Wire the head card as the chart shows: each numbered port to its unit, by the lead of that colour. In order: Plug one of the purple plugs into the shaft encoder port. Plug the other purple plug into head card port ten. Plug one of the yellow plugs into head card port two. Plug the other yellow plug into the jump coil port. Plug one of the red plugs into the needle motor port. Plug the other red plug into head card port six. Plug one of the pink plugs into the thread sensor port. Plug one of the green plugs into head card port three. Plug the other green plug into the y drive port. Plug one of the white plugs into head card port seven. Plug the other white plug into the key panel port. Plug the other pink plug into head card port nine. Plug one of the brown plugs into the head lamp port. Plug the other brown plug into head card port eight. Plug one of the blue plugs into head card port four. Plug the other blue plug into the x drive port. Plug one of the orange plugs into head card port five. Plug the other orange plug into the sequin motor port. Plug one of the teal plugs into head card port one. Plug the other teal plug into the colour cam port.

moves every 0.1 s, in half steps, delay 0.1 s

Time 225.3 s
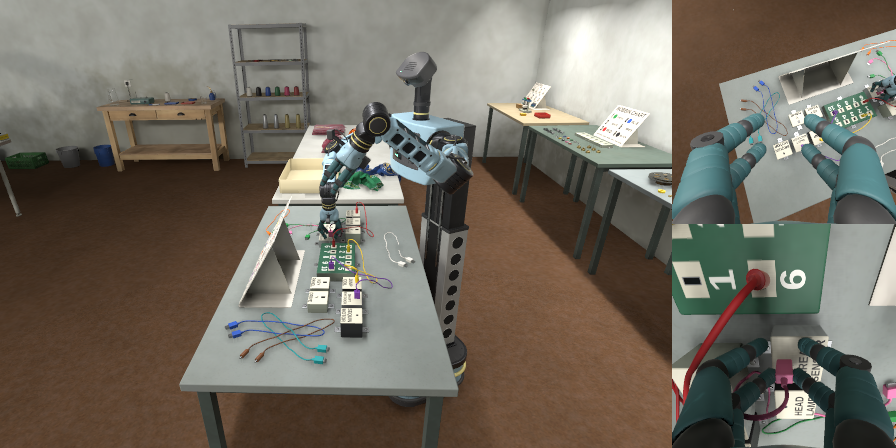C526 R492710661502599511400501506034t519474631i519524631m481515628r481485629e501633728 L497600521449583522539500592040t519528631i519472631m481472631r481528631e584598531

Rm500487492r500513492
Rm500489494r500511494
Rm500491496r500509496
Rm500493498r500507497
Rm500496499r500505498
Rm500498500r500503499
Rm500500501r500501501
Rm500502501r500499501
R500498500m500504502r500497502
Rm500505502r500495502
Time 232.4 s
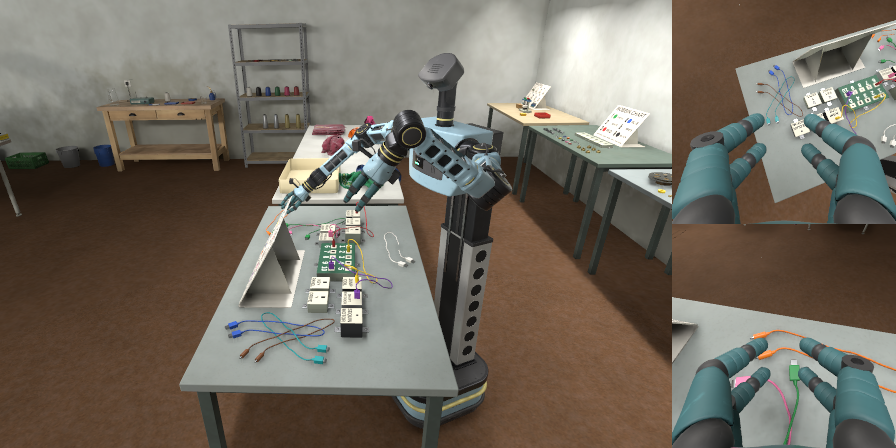C526 R437698711424564486483500598032t519476631i519524631m481524631r481476631e540618733 L513600490449583522539500592040t519528631i519472631m481472631r481528631e600598500

R492556531494504537500
R494556528497504533500
R500542518
hold
R503506496500502504500
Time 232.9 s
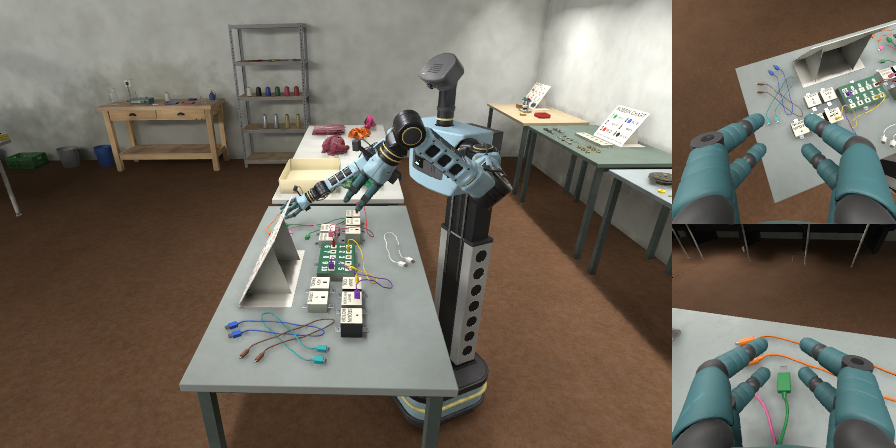C526 R435707717413547485484500599032t519476631i519524631m481524631r481476631e548640726 L513600490449583522539500592040t519528631i519472631m481472631r481528631e600598500

hold
hold
hold
hold
hold
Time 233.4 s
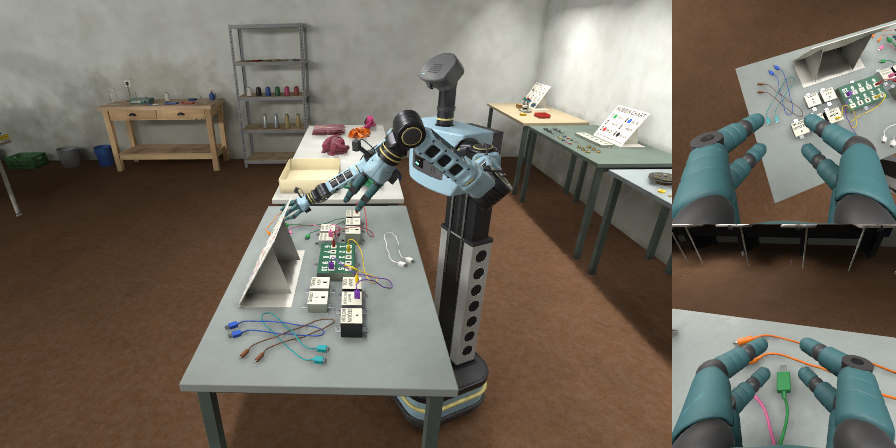C526 R435708716412546486484500599032t519476631i519524631m481524631r481476631e548642724 L513600490449583522539500592040t519528631i519472631m481472631r481528631e600598500

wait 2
R505524497500496500500
R507550496500494500500
R505560497e466516466
R504550498e465512468
R502532499e475506477
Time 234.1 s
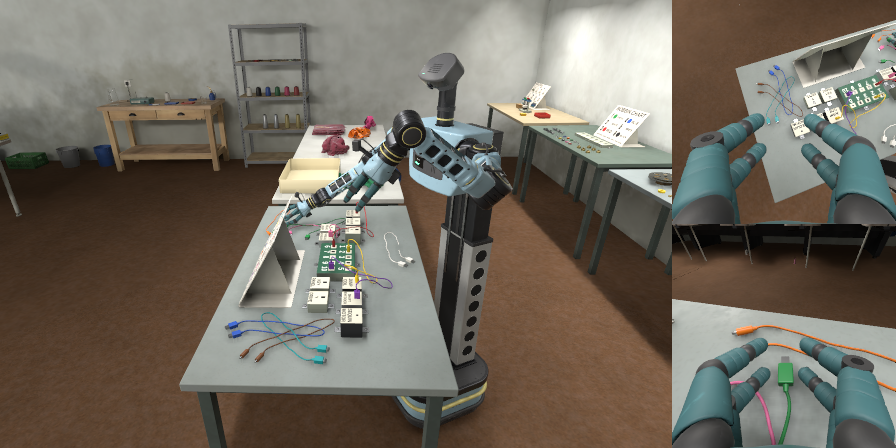C526 R435715716412546484482500598032t519476631i519524631m481524631r481476631e546644721 L513600490449583522539500592040t519528631i519472631m481472631r481528631e600598500

R503518501500500500500e483504484
R503508501e489502492
hold
hold
hold
